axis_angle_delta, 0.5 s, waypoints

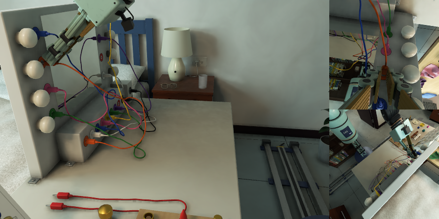R 990 227 327, 77 0 -64, 1 100 0, 12. Camera 585 869 479, 17 -90 -41, -98 -17 -2

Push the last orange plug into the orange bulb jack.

position: 1.3 0.0 0.0; rotation: 0.01 -0.96 -0.27 0.3; gripper: 0.0
